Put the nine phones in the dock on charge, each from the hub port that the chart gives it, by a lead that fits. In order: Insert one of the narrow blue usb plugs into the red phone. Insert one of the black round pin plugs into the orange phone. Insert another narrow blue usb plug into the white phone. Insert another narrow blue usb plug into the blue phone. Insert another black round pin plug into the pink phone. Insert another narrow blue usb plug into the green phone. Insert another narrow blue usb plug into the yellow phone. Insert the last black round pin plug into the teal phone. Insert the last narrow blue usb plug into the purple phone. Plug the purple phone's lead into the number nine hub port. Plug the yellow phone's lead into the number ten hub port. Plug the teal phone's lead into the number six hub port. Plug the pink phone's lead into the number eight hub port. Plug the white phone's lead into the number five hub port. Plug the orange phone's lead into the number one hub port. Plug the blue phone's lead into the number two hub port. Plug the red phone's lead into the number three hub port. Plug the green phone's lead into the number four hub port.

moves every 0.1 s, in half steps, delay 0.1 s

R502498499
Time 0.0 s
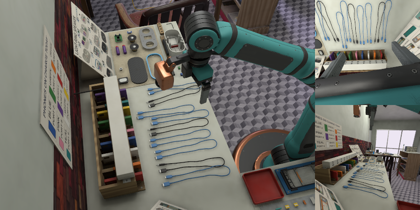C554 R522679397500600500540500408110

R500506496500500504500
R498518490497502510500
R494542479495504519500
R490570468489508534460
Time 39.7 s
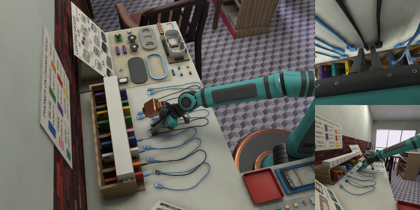C554 R483779420429568483523500403015

R502498499
hold
R502496499500500500485
hold
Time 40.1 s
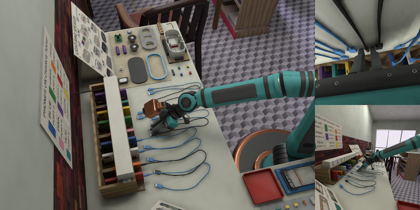C554 R483779420429568483523500403015

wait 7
R503496497
hold
hold
hold
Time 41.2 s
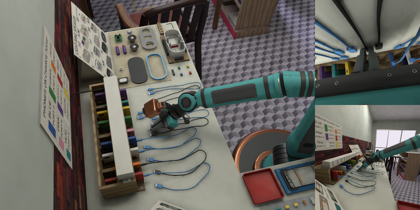C554 R483779420429568483523500403007

hold
R499490498
R494482496
R480468486
R464460478
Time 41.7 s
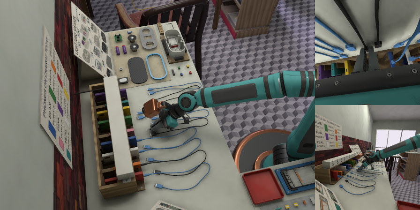C554 R482777420429568483523500403007

R449460473
R444468470
R455480477501500502500
R468490484
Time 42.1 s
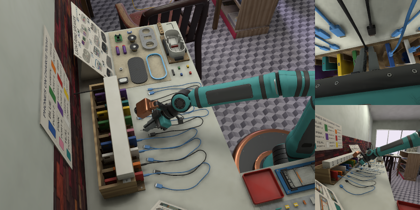C554 R474772415429569483523500403007

hold
hold
hold
hold
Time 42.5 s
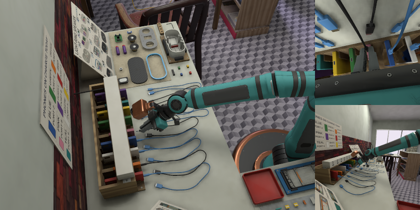C554 R471771414429568484523500403007

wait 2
R499496498
R495496498500502500500
R490496495
R485498495
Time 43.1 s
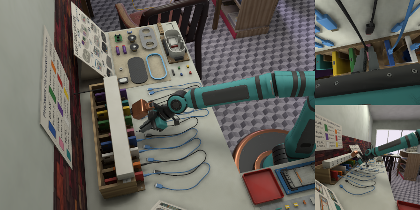C554 R471771414428568484523500403007

R483496494
R481496495500500500500
R481496495
R481496495
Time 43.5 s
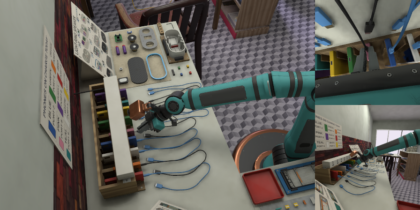C554 R468772413429568484522500402007

R483496496
R483496496
hold
hold
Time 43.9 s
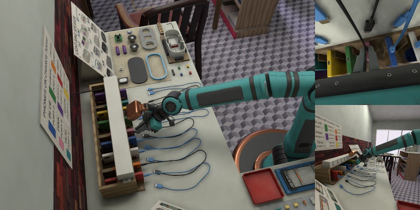C554 R465771413429569484522500402007

hold
R497496499501500502500
R502496499500500500511
hold
hold
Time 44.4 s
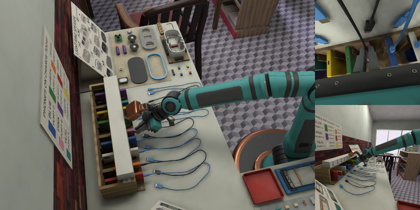C554 R465771413430570484522500403013

R504496500
hold
R507490502
R512484504
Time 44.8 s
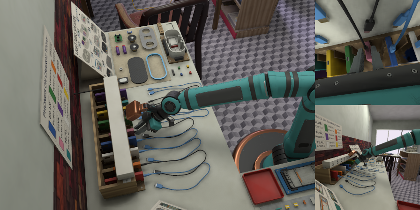C554 R465771413430569484522500403018

R523470515499502503500
R536462531500504504500
R550462552500504504500
R564470566500506506500
